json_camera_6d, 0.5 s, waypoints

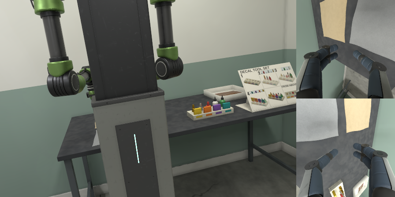R -113 14 1396, -3 65 76, -25 -74 62, 37, tips 0 -28 146, 12 27 147, -12 27 147. L -312 50 1358, -2 65 76, 25 74 -63, 38, tips 0 28 146, 12 -27 147, -12 -27 147. Base. Camera 1331, -12 -96 -25
{"right": {"position": [-0.113, 0.014, 1.396], "rotation": [-0.967, 0.173, -0.186, -0.253, -0.740, 0.623], "gripper": 0.037, "thumb": [0.000, -0.028, 0.146], "index": [0.012, 0.027, 0.147], "middle": [-0.012, 0.027, 0.147]}, "left": {"position": [-0.312, 0.050, 1.358], "rotation": [0.968, -0.175, 0.178, 0.249, 0.740, -0.625], "gripper": 0.038, "thumb": [0.000, 0.028, 0.146], "index": [0.012, -0.027, 0.147], "middle": [-0.012, -0.027, 0.147]}, "base": [0.000, 0.000, 0.000]}

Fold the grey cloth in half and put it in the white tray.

{"right": {"position": [-0.112, 0.014, 1.396], "rotation": [-0.967, 0.171, -0.187, -0.252, -0.740, 0.624], "gripper": 0.037, "thumb": [0.000, -0.028, 0.146], "index": [0.012, 0.027, 0.147], "middle": [-0.012, 0.026, 0.147]}, "left": {"position": [-0.311, 0.050, 1.358], "rotation": [0.969, -0.173, 0.179, 0.248, 0.740, -0.626], "gripper": 0.038, "thumb": [0.000, 0.028, 0.146], "index": [0.012, -0.026, 0.147], "middle": [-0.012, -0.026, 0.147]}, "base": [-0.005, 0.019, 0.000]}
